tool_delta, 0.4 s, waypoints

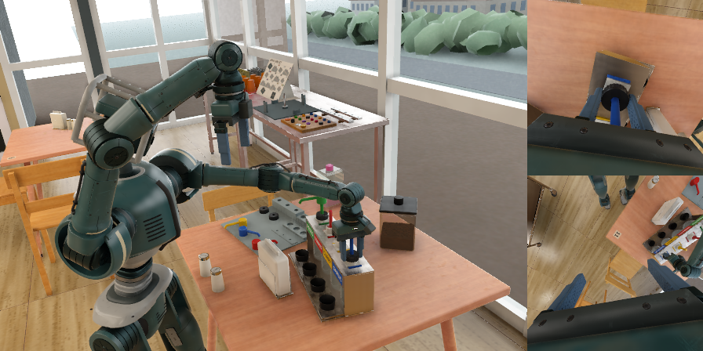R -91 337 975, 0 100 0, 30 0 95, 110. L 209 797 1220, 0 100 0, -96 0 -26, 44. Base. Camera 1804, -3 38 92, 100 8 0

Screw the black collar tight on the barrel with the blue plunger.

R500500500 L500500500500501600498 B500500500
